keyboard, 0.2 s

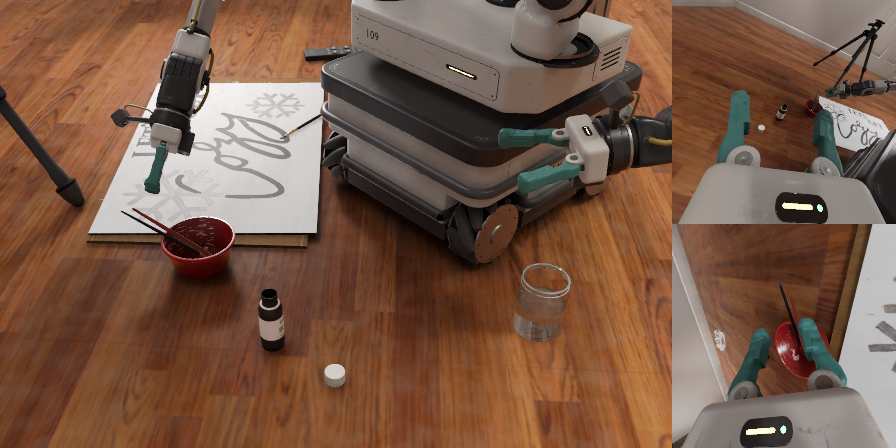R -308 668 1041, -23 67 -71, -23 67 70, 32. L 205 445 737, -99 13 -7, -8 -8 99, 72. Camera 798, -1 59 81, 100 1 0

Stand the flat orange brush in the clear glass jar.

R> a4 f17 w4 k10 q6 j2
